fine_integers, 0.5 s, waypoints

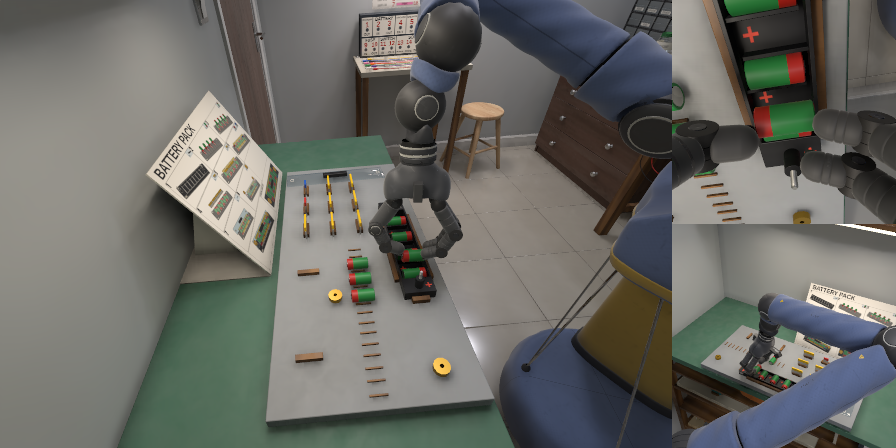R 589 -379 895, 13 22 -97, -74 67 5, 31, tips 0 -28 159, 15 28 161, -15 22 159. Base. Camera 930 -92 1332, -40 -66 -64, -83 55 -5
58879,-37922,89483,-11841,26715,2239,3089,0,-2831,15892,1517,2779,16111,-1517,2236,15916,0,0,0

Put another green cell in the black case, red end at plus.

58865,-38047,87074,-12132,26609,2303,2942,0,-2832,15881,1517,2771,16058,-1517,2265,15924,0,-3,5
